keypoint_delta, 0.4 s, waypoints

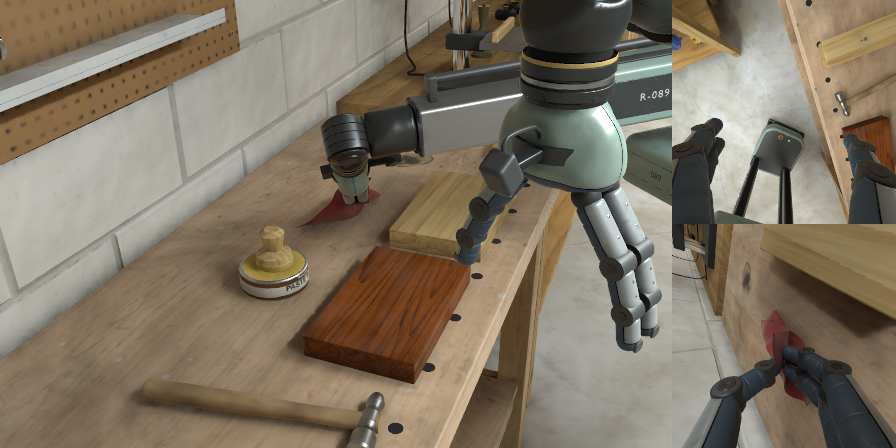R 3 530 1132, 4 66 75, 18 74 -65, 0, tips 0 -7 146, 12 5 147, -12 3 147. L 143 300 453, 0 100 0, -67 0 75, 126, tips 0 75 145, 12 -74 147, -12 -74 147. Camera 615, -2 47 88, 100 5 0

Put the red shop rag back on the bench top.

R500509491500496502499497502t500515493i500488494m500488494 L500500500
